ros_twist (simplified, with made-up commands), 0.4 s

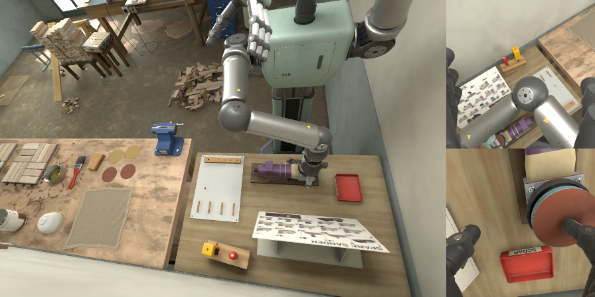R 431 44 128, -3 0 -100, -100 9 3, 87, tips 0 -53 145, 23 103 129, 0 51 146, -23 100 132. L 388 -187 774, 69 -39 -61, -58 -80 -15, 126, tips 0 76 145, 23 -74 147, 0 -74 147, -23 -74 147. Base. Camera 824 -91 1087, -46 -24 -85, -12 97 -21

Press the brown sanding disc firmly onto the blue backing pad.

right_twist: {linear: {x: 0.001, y: 0.001, z: 0.100}, angular: {x: 0.00, y: 0.00, z: 0.00}}
right_gripper: {position: 0.087}
right_thumb: {thumb_x: 0.000, thumb_y: 0.000, thumb_z: 0.000}
right_index: {index_x: 0.000, index_y: 0.000, index_z: 0.000}
right_middle: {middle_x: 0.000, middle_y: 0.000, middle_z: 0.003}
right_ring: {ring_x: 0.000, ring_y: 0.000, ring_z: 0.000}
left_twist: {linear: {x: 0.001, y: 0.000, z: 0.000}, angular: {x: 0.00, y: 0.00, z: 0.00}}
left_gripper: {position: 0.126}
left_thumb: {thumb_x: 0.000, thumb_y: 0.000, thumb_z: 0.000}
left_index: {index_x: 0.000, index_y: 0.000, index_z: 0.000}
left_middle: {middle_x: 0.000, middle_y: 0.000, middle_z: 0.000}
left_ring: {ring_x: 0.000, ring_y: 0.000, ring_z: 0.000}
cmd_vel: {linear: {x: 0.000, y: 0.000}, angular: {z: 0.000}}
